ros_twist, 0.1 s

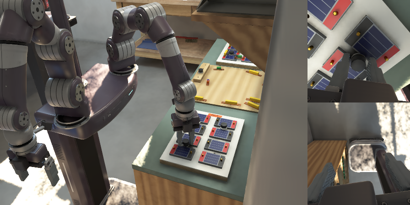R 101 -423 158, 0 1 -100, -99 -17 0, 94. L 418 -16 52, 1 0 -100, -86 -51 -1, 34. Base. Camera 680 -792 782, -37 75 -56, 91 40 -7

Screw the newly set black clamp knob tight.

right_twist: {linear: {x: 0.000, y: 0.000, z: 0.000}, angular: {x: 0.00, y: 0.00, z: 0.00}}
right_gripper: {position: 0.094}
left_twist: {linear: {x: -0.009, y: -0.001, z: 0.005}, angular: {x: -0.07, y: -0.02, z: 2.11}}
left_gripper: {position: 0.034}
cmd_vel: {linear: {x: 0.000, y: 0.000}, angular: {z: 0.00}}
